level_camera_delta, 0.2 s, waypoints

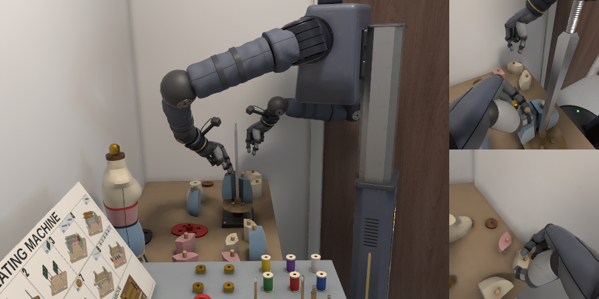R 90 508 1645, -18 98 -10, -43 2 90, 11, tips 15 28 124, 15 65 125, 6 44 74, -10 40 66, -22 39 59. L 0 501 1417, 53 84 -11, -21 0 -98, 0, tips 15 -36 124, 16 -58 126, 7 -45 63, -10 -43 56, -22 -42 51. Base. Camera 680, -1 29 96, 100 3 0

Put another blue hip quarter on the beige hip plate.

R500500500500500500499t500500500i500500500m500500500r500500500l500500499 L500503499501500499499t501491497i501509497m500500500r500500500l500500500 B500500500
